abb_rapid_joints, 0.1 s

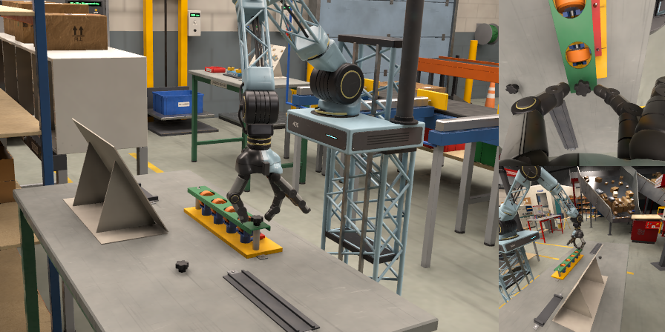R joints -7 43 37 113 -41 38 -100, 547 351 111, 0 0 -100, -98 17 0, 43, tips 0 -34 176, 30 125 157, 0 32 178, -30 124 157. Torso joints 608. Base. Camera 1297 1668 645, -47 -85 -26, -88 47 3
MoveAbsJ [-7.0,42.7,36.9,113.2,-41.2,38.1,-99.5], vmax, fine, tool0;
g_MoveTo 43.5;
Set_thumb [0.0,-34.5,176.0];
Set_index [30.3,124.8,156.9];
Set_middle [0.0,32.3,177.8];
Set_ring [-30.3,124.4,157.2];
Set_torso [608.4];
Set_base [0.0,0.0,0.0];

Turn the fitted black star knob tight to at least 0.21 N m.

MoveAbsJ [-4.9,44.0,39.6,113.5,-44.8,38.6,-110.1], vmax, fine, tool0;
g_MoveTo 32.1;
Set_thumb [0.0,-26.5,176.0];
Set_index [30.3,124.2,156.9];
Set_middle [0.0,25.3,177.8];
Set_ring [-30.3,124.6,156.9];
